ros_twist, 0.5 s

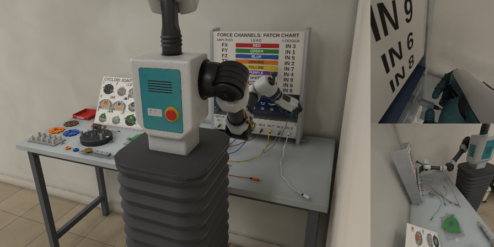R 636 -285 172, 48 1 -88, 0 -100 -1, 10, tips 18 29 107, 18 64 108, 6 43 74, -10 41 65, -22 40 59. Base. Camera -932 -480 736, 84 40 -36, 42 -91 -5

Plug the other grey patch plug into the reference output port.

twist: {linear: {x: -0.014, y: -0.004, z: -0.013}, angular: {x: 0.00, y: 0.00, z: 0.00}}
gripper: {position: 0.010}
thumb: {thumb_x: 0.000, thumb_y: 0.000, thumb_z: 0.000}
index: {index_x: 0.000, index_y: 0.000, index_z: 0.000}
middle: {middle_x: 0.000, middle_y: 0.000, middle_z: 0.000}
ring: {ring_x: 0.000, ring_y: -0.002, ring_z: 0.000}
little: {little_x: 0.000, little_y: 0.000, little_z: 0.000}
cmd_vel: {linear: {x: 0.000, y: 0.000}, angular: {z: 0.000}}
